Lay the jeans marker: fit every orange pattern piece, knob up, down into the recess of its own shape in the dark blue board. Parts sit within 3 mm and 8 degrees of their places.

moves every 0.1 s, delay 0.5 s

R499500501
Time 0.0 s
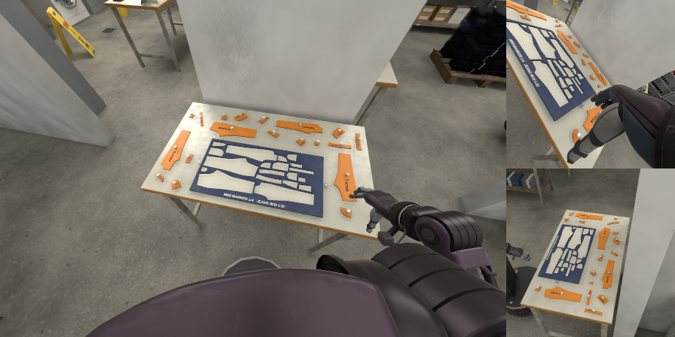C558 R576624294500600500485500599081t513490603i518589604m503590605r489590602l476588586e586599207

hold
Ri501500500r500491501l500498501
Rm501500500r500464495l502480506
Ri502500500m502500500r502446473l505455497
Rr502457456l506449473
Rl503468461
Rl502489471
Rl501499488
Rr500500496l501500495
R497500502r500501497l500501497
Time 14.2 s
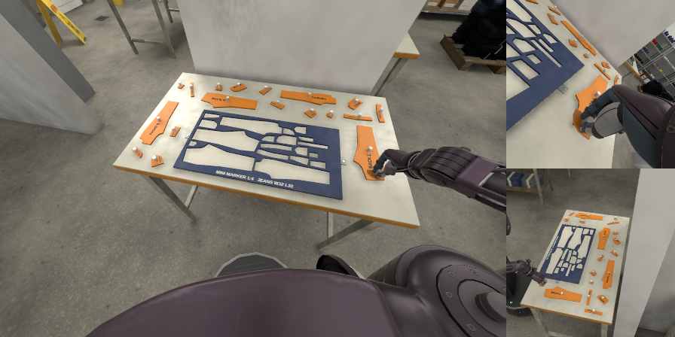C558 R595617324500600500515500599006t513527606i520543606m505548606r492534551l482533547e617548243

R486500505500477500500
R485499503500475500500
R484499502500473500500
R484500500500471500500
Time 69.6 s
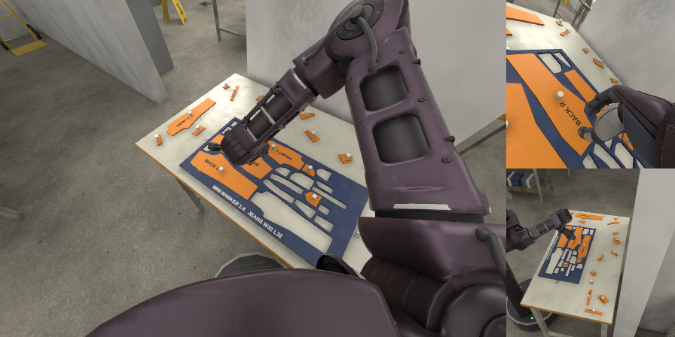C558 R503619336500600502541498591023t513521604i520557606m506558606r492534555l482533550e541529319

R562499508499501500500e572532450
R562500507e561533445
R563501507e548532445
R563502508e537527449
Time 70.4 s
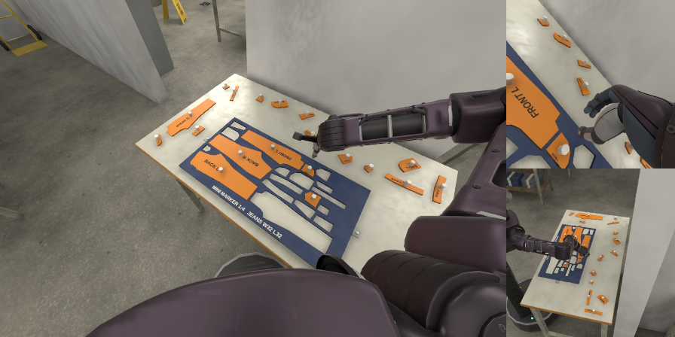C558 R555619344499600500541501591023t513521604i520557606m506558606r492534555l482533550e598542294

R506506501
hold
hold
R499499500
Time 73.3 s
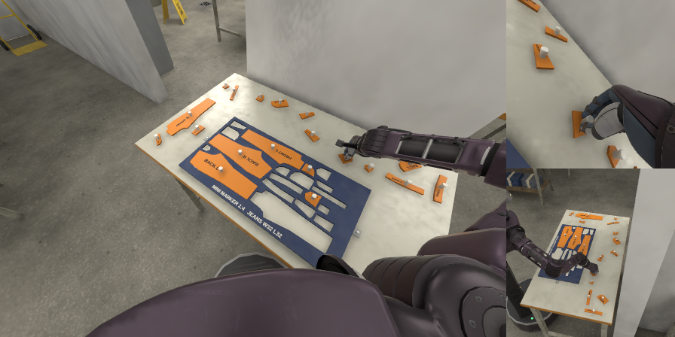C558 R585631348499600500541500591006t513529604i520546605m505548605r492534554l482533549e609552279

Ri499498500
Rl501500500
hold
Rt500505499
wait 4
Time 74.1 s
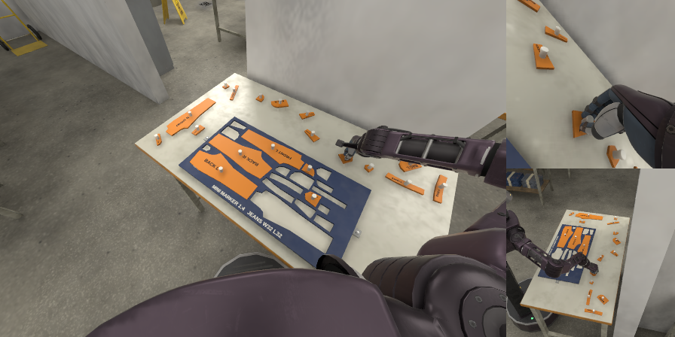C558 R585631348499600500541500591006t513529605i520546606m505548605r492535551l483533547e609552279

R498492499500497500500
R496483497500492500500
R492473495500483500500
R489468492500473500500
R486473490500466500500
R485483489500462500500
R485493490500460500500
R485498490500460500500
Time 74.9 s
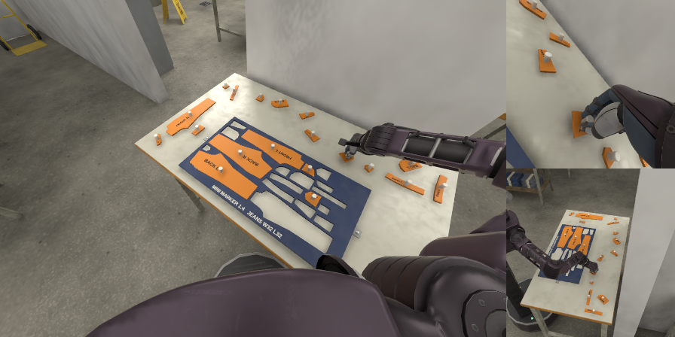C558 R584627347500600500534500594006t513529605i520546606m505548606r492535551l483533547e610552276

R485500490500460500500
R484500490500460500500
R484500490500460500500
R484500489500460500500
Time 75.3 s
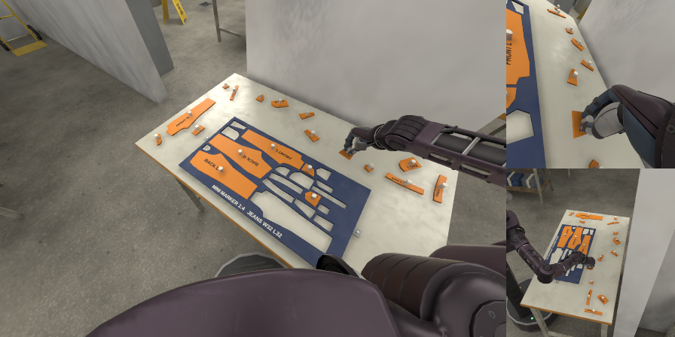C558 R578617344500600500485500599006t513529605i520546606m505548606r492535551l483533547e614551266

R484499489500460501500
R483500489500460501500
R484503489500460500500e491496525
R484507489500461500500e488497528
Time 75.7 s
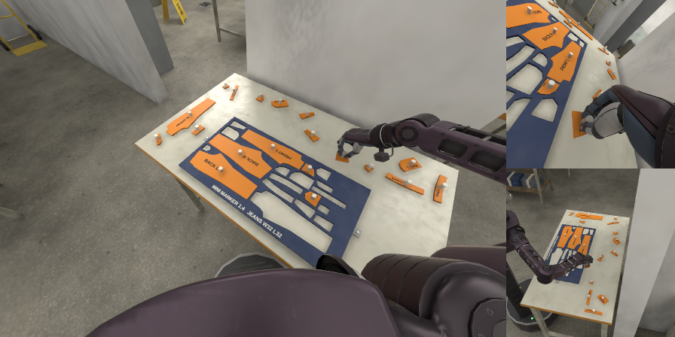C558 R572617339500600500434501575006t513529605i520546606m505548606r492535551l483533547e614552265

R485515490500463500500
R487522491500467500500
R491520494500478500500
R495513496500488500500
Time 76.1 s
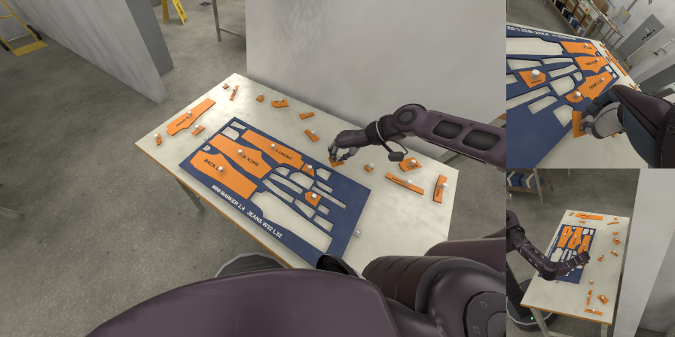C558 R566617335500600500404500527006t513529605i520546606m505548606r492535551l483533547e612551272

R498505498500495500500
R499501499
hold
hold
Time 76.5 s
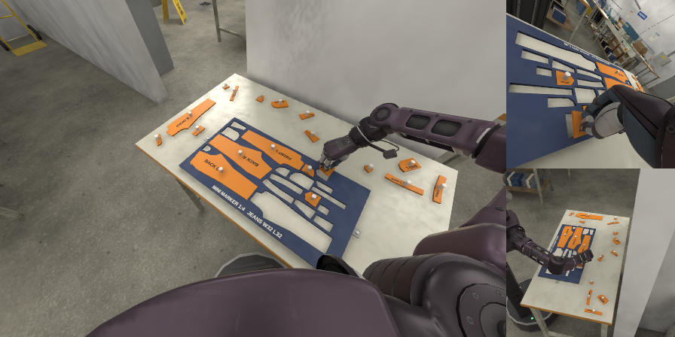C558 R561625331500600500403500478006t513529605i520546606m505548606r492535551l483533547e606552283

hold
hold
hold
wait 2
R500500499
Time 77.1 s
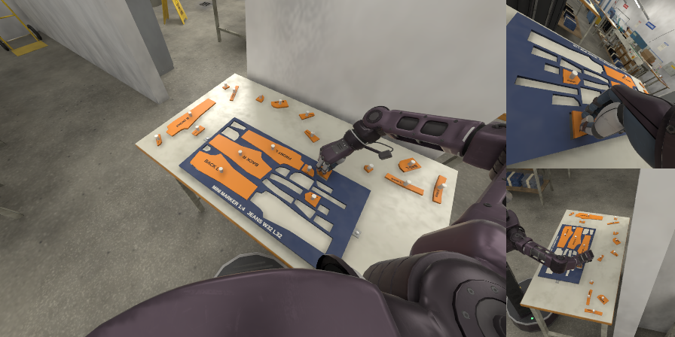C558 R560627331500600500404500471006t513529605i520546606m505548606r492535551l483533547e604553287

R500501499500501500500
R500504499
R500507499500501500500
R499506499
R499503500
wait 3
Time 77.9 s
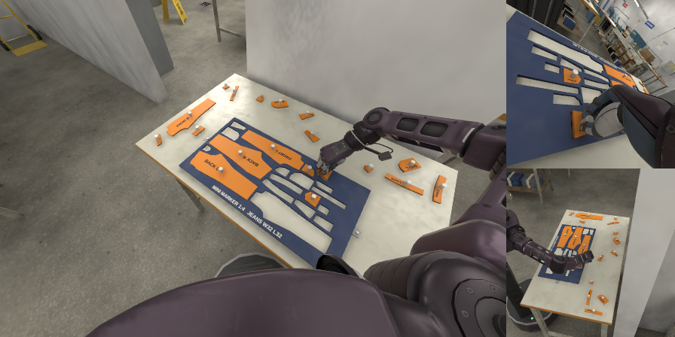C558 R560629330500600500404500472006t513529605i520546606m505548606r492535551l483533547e604554286

hold
hold
R499499499t500502500i500499500m500499500
R499498499t499500500i500499500m500499500
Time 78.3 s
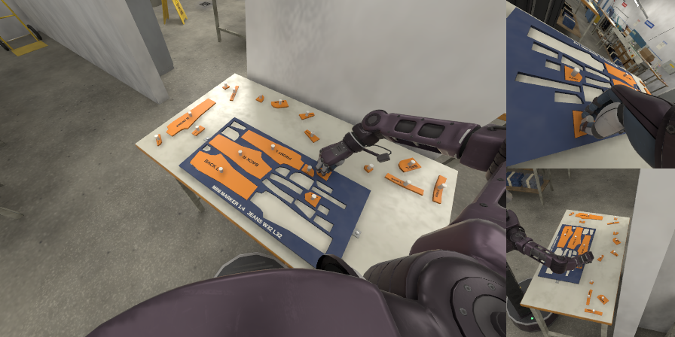C558 R560630330500600499404499473006t513529605i520546606m505548606r492535551l483533547e604554287

Rt500498500i500502500m500502500
R499497499t500496500i500504500m500504500
R500490499t501491499i500513499m500510499r500500501l500500501
R503483499500502500500t500493499i500510499m500508499r500500502
R515476497500507500500t500497500r500499502
R529475495500514500500m500501500r500499502l500500501
R547483493500522500500t500501500r500500502l500500501
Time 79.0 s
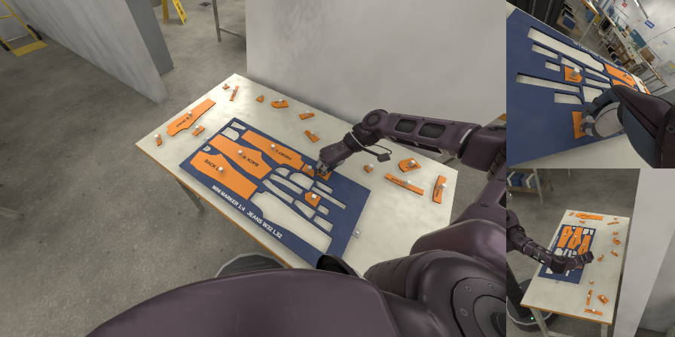C558 R560630330500600499404500473008t512527605i520547606m505549606r492535551l483533547e604554287

R560493491500528499500r500500502l500500501
R568499490500531499500i500499500l500500501
R568500490500531500500
R568500490500531500500
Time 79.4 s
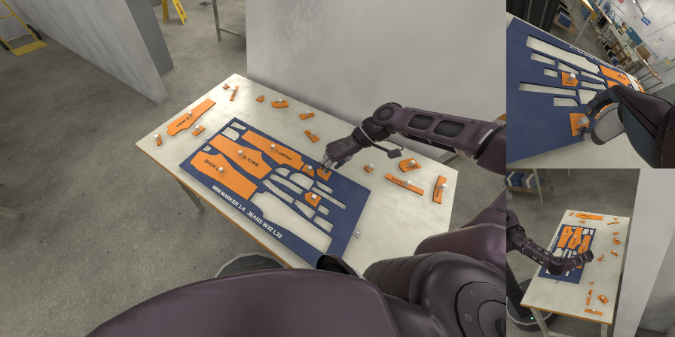C558 R567621329500600500402499483024t512521605i520558605m505558605r492534553l483533548e609552279

R567501490500531499500
R563508491500529499500e502504485
R556514493500526499500
R538515495500518499500
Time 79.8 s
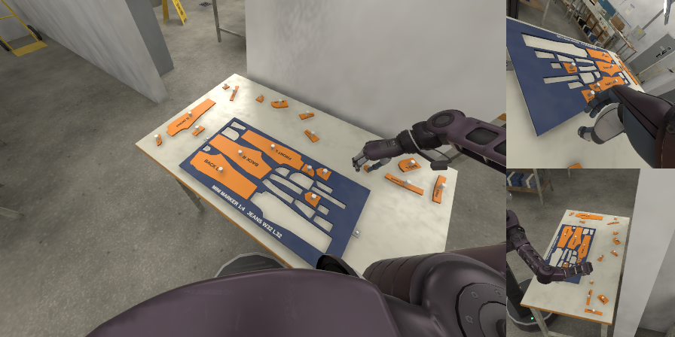C558 R590619327500600500402500520023t513521604i520557605m505557605r492534555l482533549e614552265

R521511497500510499500
R507506499500504499500
hold
hold
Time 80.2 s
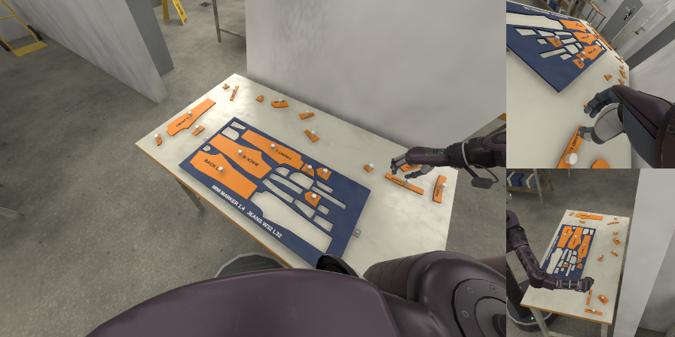C558 R618621323499600500419499559023t513521604i520557605m505557605r492534555l482533550e616552255

hold
hold
hold
R499505500t500505500i500496500m500495500
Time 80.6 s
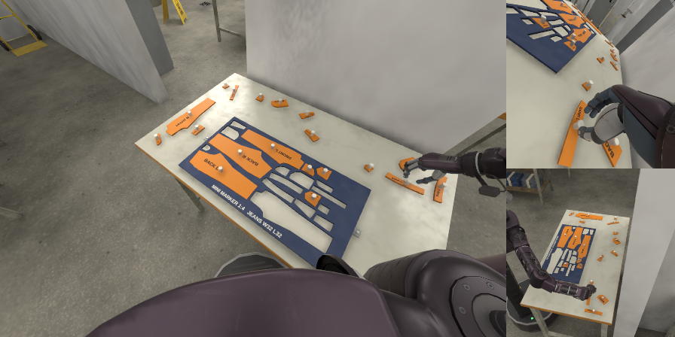C558 R627625322500600500428500570023t513521604i520557605m505557605r492534555l482533550e616553255

R499510501
R499512501i500496500m500495500
R499512500t500504500i500496500m500495500
R499509500t500504500i500496500m500495500
R499505499t500504500i500496500m500495500
Rt500504500i500495500m500495500
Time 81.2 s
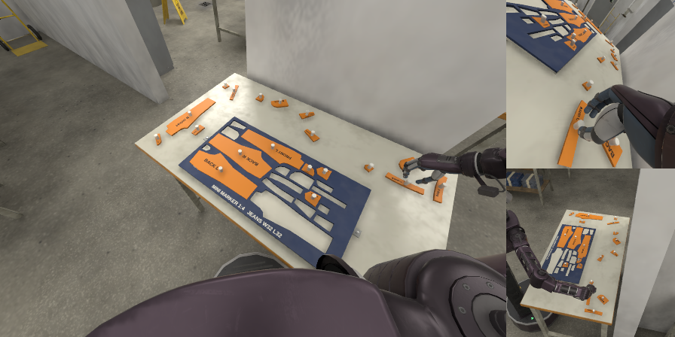C558 R626625322500600500428500569021t513522604i520556605m505556605r492534555l482533550e616553256

Rt500499500i500501500m500495500
R499500500t500503499i500499499m500499499
Rt501506498i499499499r500500498l500501499
Rt501508498i499497499m500499499l500500498
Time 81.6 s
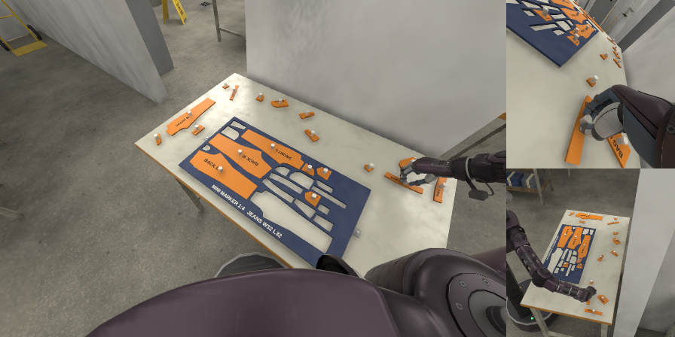C558 R627631322500600500428500569009t513528605i520550605m505549605r492534555l482533550e615554259

Rt500506499r500500497
Rl500500498
Rt500504499
Rr500501499l501500500
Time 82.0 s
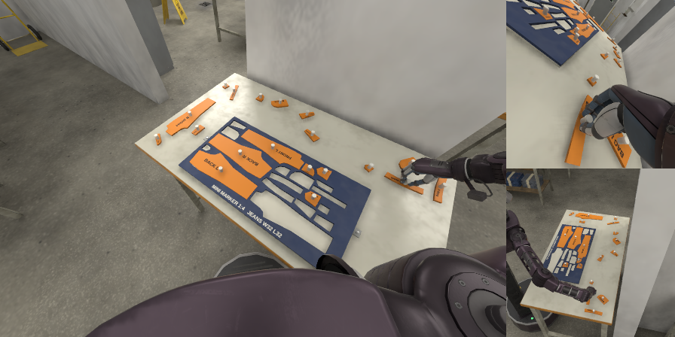C558 R627631322500600500428500570007t513528605i520549605m506546606r492534555l482533550e615554260

hold
hold
hold
Ri500498500
hold
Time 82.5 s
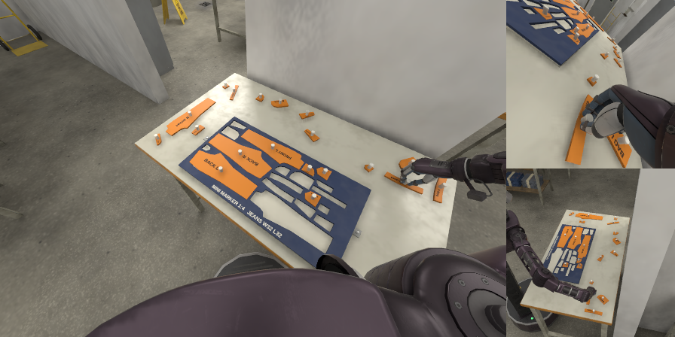C558 R627631322500600500428500569006t513530605i520549605m506547605r492535552l483533547e615554260

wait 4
R498492500
R495483500
R483472499
R469466497500501500500
R453468496
R440476496500501500500
R433486496500502501500
R431495496
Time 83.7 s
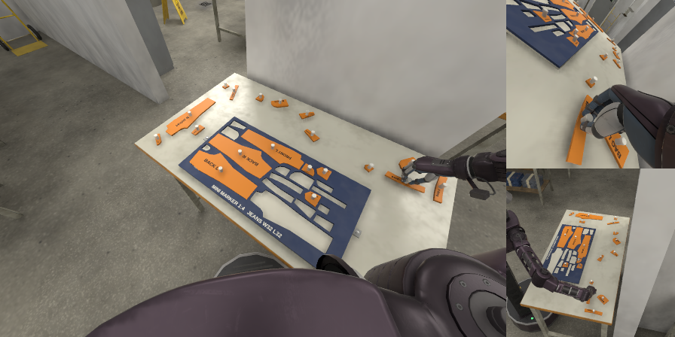C558 R626628322500600500428500569006t513530605i520550606m506547606r492535552l483533547e615553257

R430500496500501501500e501498500
R429500496499501501500e500500509
R430500495499502501500e500501517
R430500495e499503525
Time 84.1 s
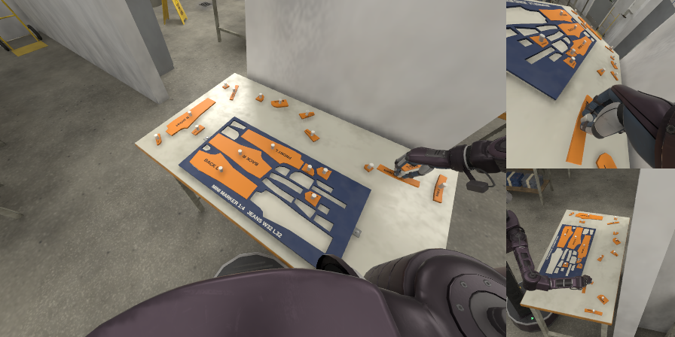C558 R609616321501600500429501570006t513530605i520550606m506547606r492535552l483533547e617550245

R431500496500502501500
R431501496
R432507496500502500500
R432513496500502500500
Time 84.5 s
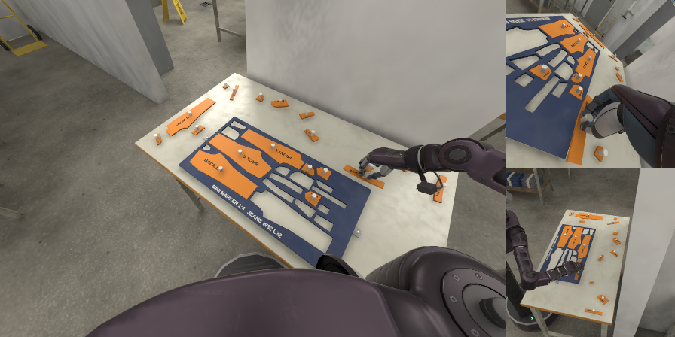C558 R580615319501600500430500572006t513530605i520550606m506547606r492535552l483533547e617549244

R436521496e474524564
R444525497501502501500e469526557
R461520498
R478513498
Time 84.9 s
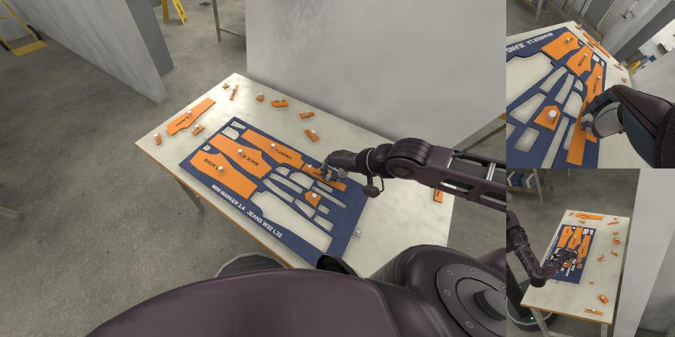C558 R552615316500600499432500573006t513530605i520550606m506547606r492535552l483533547e616551258

R491505499
R497501499
hold
hold
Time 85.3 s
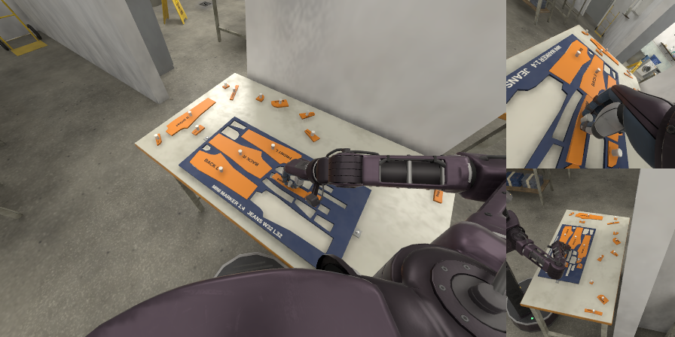C558 R526623314500600500433500575006t513530605i520550606m506547606r492535552l483533547e605561284

hold
hold
hold
hold
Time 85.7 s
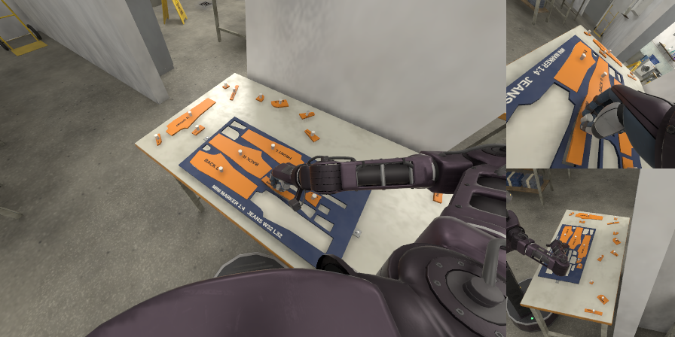C558 R520626314500600500434500575006t513530605i520550606m506547606r492535552l483533547e601565289

hold
R500502500500502500500
R500504500500503500500
R500506500
R500507499
R499506499
R499503500
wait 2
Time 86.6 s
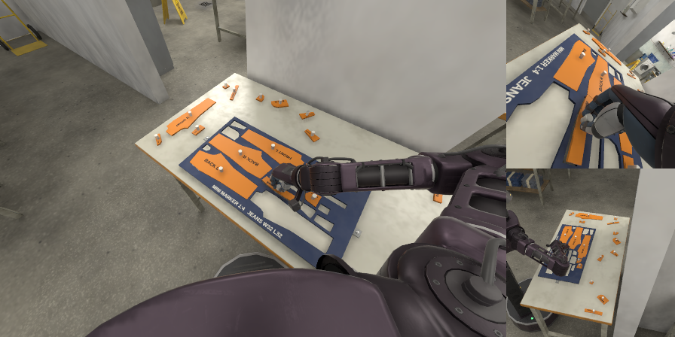C558 R520627314499600500436500577006t513530605i520550606m506547606r492535552l483533547e601566289

hold
hold
hold
Rt500502500i500499500m500499500
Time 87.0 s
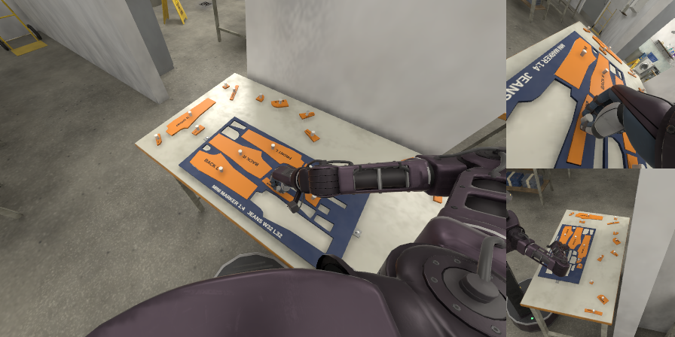C558 R520630314499600500436500577006t513530605i520549606m506547606r492535552l483533547e600567289

R499499500t501500500i500499500m500499500
R499498500t500498500i500502500m500502500
R499497499t500496500i500505500m500505500
R499491499t500492499i500509499m500511499r500500501l500500501
R499484500i500506500r500500502
R500476500t500496500m500505500l500500501
R503473502499501500500r499500502l500500501
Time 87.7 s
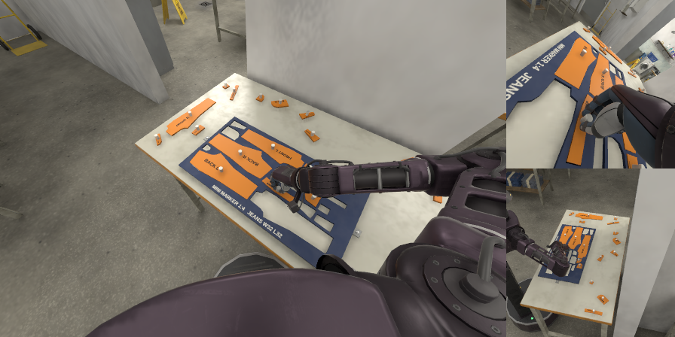C558 R520629314499600500436500577007t513529605i520550606m506547606r492535552l483533547e601567289

R513480506499507500500l500500501
R526491510500514500500l500500501
R543498514500522500500r500499501l500500501
R556500518500528499500
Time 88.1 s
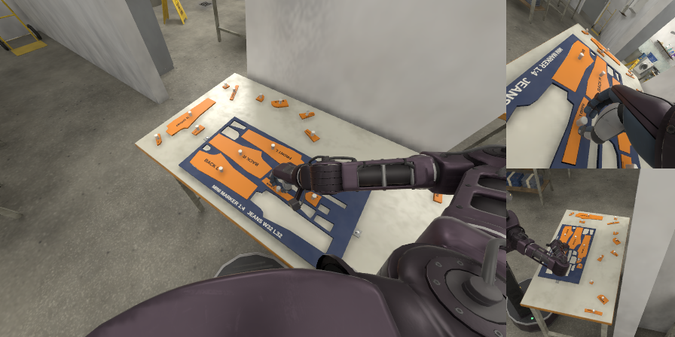C558 R520625314499600500436500577023t513522604i520557606m506557605r492535553l483533548e601565289

R563500519500531499500
R566500517500532499500
R566500514500532499500
R567500511500533499500
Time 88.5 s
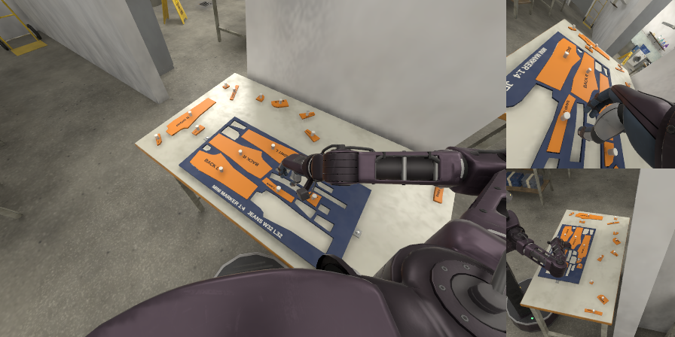C558 R528618317499600500447500585023t513521605i520558606m506557606r491534555l482533549e605560285

R567500509501532499500
R567499507501532499500
R568499504500532499500
R567500501500532500500
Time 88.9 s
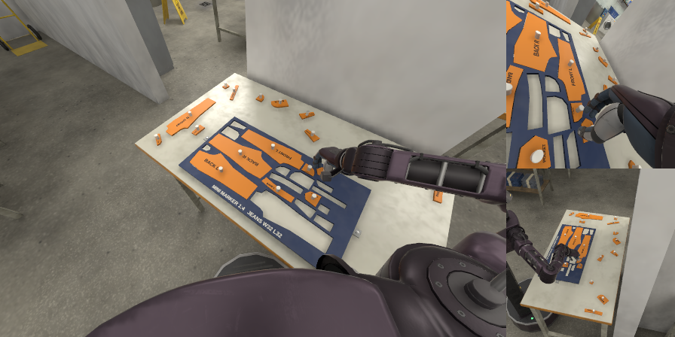C558 R555618325499600499489501599023t513521605i520558606m506557606r492534555l482533550e613555269

R567500497500532499500
R568500495500533499500
R567499492500533499500
R566499490500532499500
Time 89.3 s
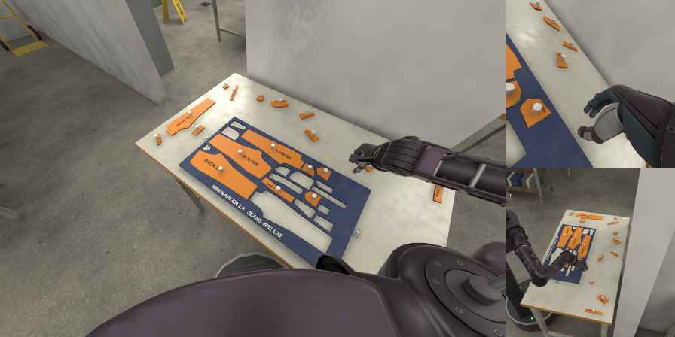C558 R583618329499600500535500594023t513521605i520557606m506557606r492534555l482533550e616551258

R565500487500531499500
R564502485500531499500
R560509483500530499500
R552516483500526499500
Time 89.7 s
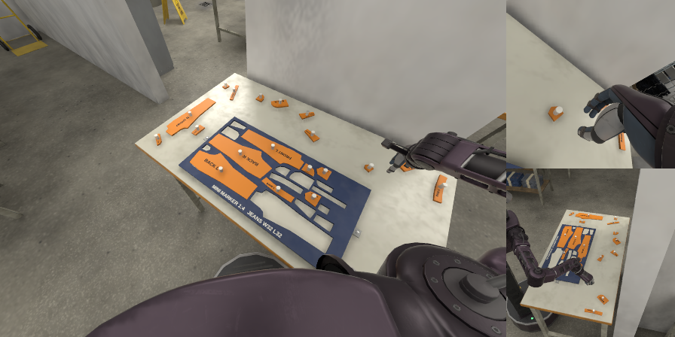C558 R612618328499600500574501567023t513521605i520557606m506557606r492534555l482533550e616548253

R535516488499518499500
R518511494499510499500
R506506498
R500502499500501500500
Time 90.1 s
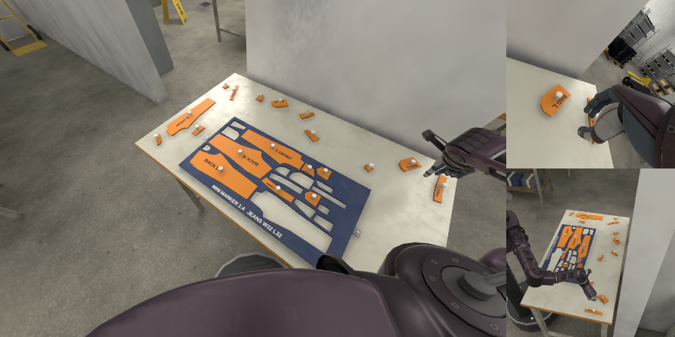C558 R640619322499600501596500527023t513521605i520557606m506557606r492534555l482533550e616547252

R499500500
hold
hold
hold
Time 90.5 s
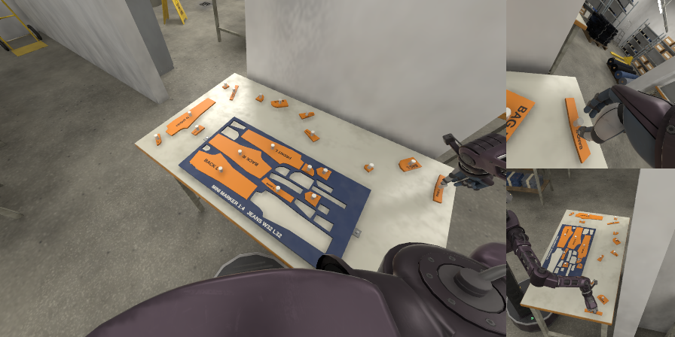C558 R654624318500600500600500504023t513521605i520557606m506557606r492534555l482533550e616550256

R498504500t500506500i500493500m500494500
R498510500
R499512500t500506500i500493500m500494500
R499512500t500505500i500493500m500494500
R499509500t500505500i500493500m500494500
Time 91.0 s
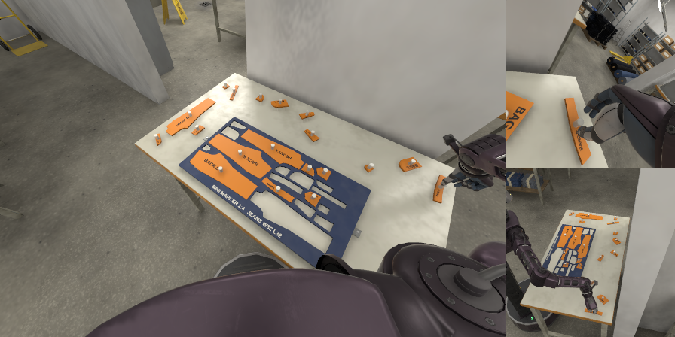C558 R654625318500600500600500504023t513521605i520557606m506557606r492534555l482533550e616550257

R499505500t500500499i499498499m500494500
R499502500t500503499i499497499m499498499
Rt500507498i499495498m499498498r500500499l500500499
Rr500500498l500500498
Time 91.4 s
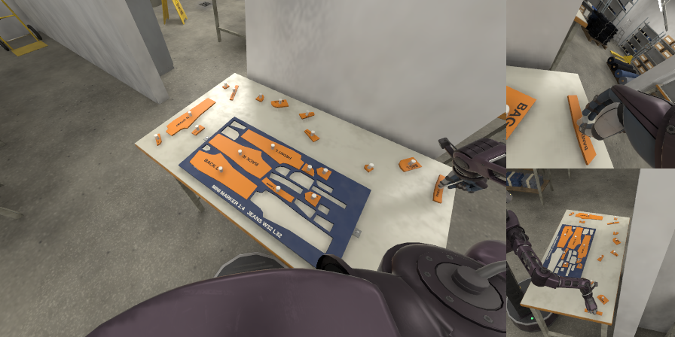C558 R654629318500600500600500504011t513527605i520550606m506551606r492534555l482533550e615551258

Rr500500497
Rl501500498
Rr500501498
hold
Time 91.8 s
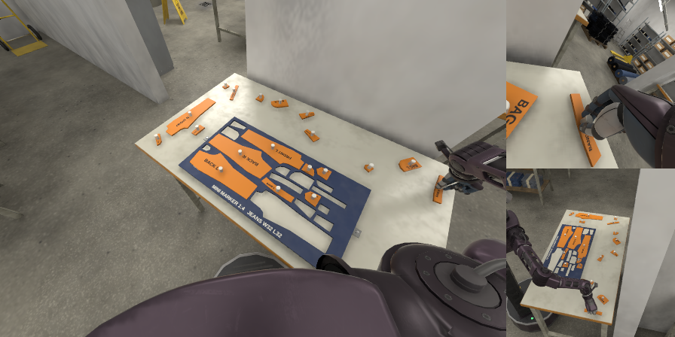C558 R654631318500600500600500504006t513528605i520547606m505546606r492534555l482533550e615552260

hold
Rt501505499i499498500
hold
Ri499497499
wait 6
R499492500
R497483500500498500500
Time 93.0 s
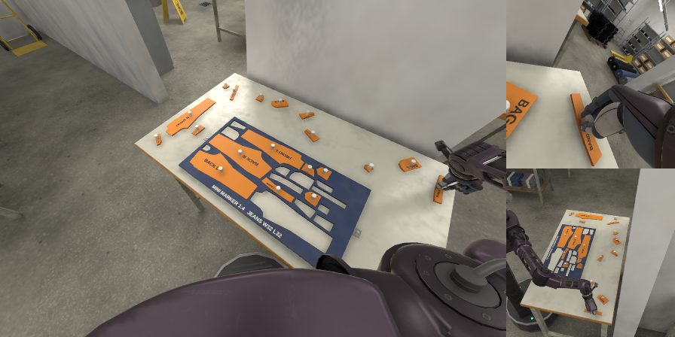C558 R654631318500600500600500504005t512529605i521547606m505547605r492534552l483533547e615552260

R491472501500491500500
R483466501500483500500
R474469502500473500500
R467477504500465500500
R464487506500461500500
R463496507500460501500
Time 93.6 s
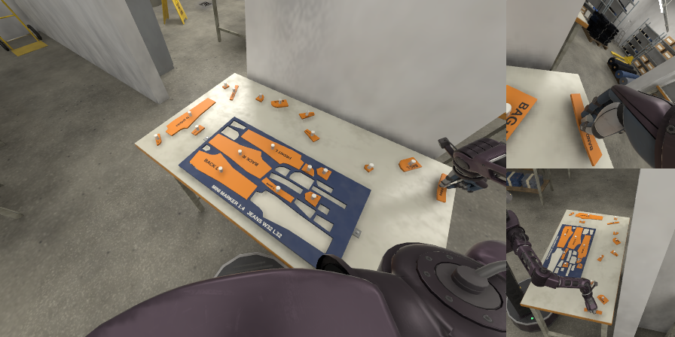C558 R653627318500600500600500506005t512529605i521547606m505547605r492534552l483533547e615551258

R462500508500460501500
R463501507500461501500e499495492
R463500507500460501500e499495494
R462500507501460501500e499494500
